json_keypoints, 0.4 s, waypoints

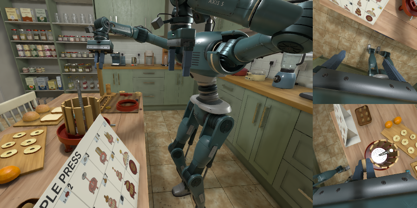R 600 7 399, 16 42 -89, 94 -35 0, 10. L 329 307 420, 0 0 -100, 0 -100 0, 110. Base. Camera 545 781 490, -27 -90 -35, -96 28 2
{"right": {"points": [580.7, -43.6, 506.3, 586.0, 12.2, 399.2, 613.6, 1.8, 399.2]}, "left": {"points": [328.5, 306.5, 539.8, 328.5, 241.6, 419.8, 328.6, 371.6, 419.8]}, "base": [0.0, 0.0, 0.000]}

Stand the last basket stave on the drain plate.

{"right": {"points": [595.5, -1.2, 420.9, 616.0, 50.1, 313.9, 633.0, 39.5, 314.0]}, "left": {"points": [328.6, 306.6, 539.7, 328.6, 241.6, 419.7, 328.7, 371.6, 419.7]}}
